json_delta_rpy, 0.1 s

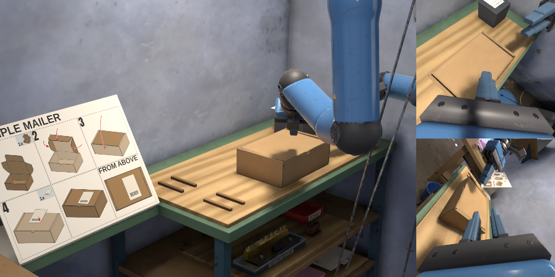R 421 -180 1016, 16 97 -20, 34 13 93, 25. L 392 5 1003, 44 -51 -74, -76 -65 0, 0. Base. Camera -796 1324 1606, 72 -61 -34, -65 -76 0

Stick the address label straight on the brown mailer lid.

{"right": {"position": {"x": 2.6, "y": -1.4, "z": 12.6}, "rotation": {"roll": -1.6, "pitch": -2.7, "yaw": 0.0}}}
